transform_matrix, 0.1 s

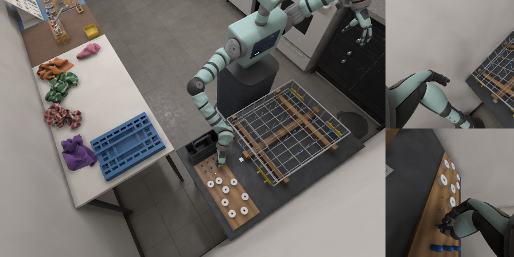R 471 -588 902, -17 -30 -94, 87 -50 0, 3, tips 13 30 104, 20 45 106, 5 47 105. L 438 150 1366, 0 0 -100, -100 0 0, 81, tips 13 10 103, 18 -89 104, 3 -90 105. Base. Camera 773 -806 2101, -42 16 -89, 52 85 -10
right matrix: 0.471 0.866 -0.166 0.471 0.814 -0.500 -0.295 -0.588 -0.339 0.004 -0.941 0.902; gripper: 0.003; thumb: 0.013 0.030 0.104; index: 0.020 0.045 0.106; middle: 0.005 0.047 0.105
left matrix: 0.001 -1.000 0.001 0.438 -1.000 -0.001 0.002 0.150 -0.002 -0.001 -1.000 1.366; gripper: 0.081; thumb: 0.013 0.010 0.103; index: 0.018 -0.089 0.104; middle: 0.003 -0.090 0.105
base: 0.000 0.000 0.000

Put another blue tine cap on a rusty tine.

right matrix: 0.471 0.866 -0.166 0.474 0.815 -0.500 -0.294 -0.577 -0.338 0.003 -0.941 0.933; gripper: 0.000; thumb: 0.013 0.034 0.104; index: 0.020 0.043 0.104; middle: 0.005 0.044 0.105
left matrix: 0.001 -1.000 0.001 0.438 -1.000 -0.001 0.001 0.150 -0.001 -0.001 -1.000 1.366
